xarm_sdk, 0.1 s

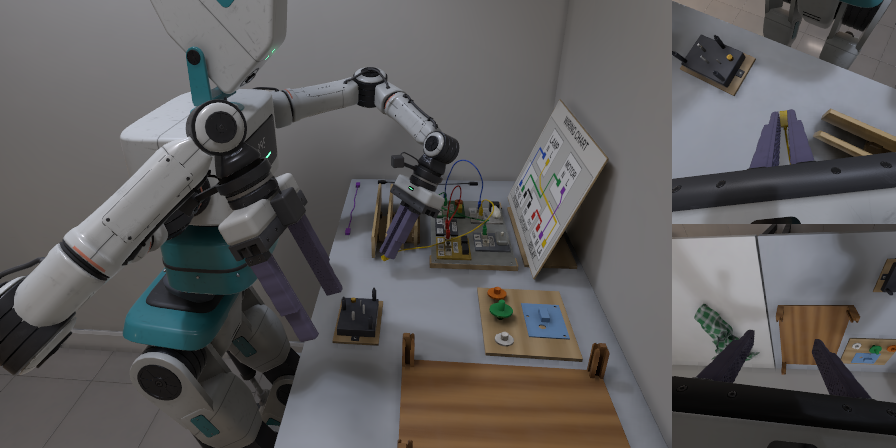R 344 -395 277, 43 -6 -90, 13 99 0, 89. L 383 112 59, -41 -31 -86, -60 80 0, 12. Base. Camera 489 -945 699, -18 86 -47, 98 18 -5
right.set_servo_cartesian([343.6, -395.4, 276.5, -179.9, 25.5, 172.8])
right.set_gripper_position(591)
left.set_servo_cartesian([383.1, 112.0, 59.0, -180.0, -31.0, -143.4])
left.set_gripper_position(79)
base.move(0.0, 0.0, 0.0)

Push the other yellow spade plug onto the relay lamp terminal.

right.set_servo_cartesian([343.4, -395.7, 276.6, -179.9, 25.5, 172.8])
left.set_servo_cartesian([394.3, 116.8, 69.2, -179.8, -22.7, -147.5])
left.set_gripper_position(0)
base.move(0.2, 0.0, 0.0)
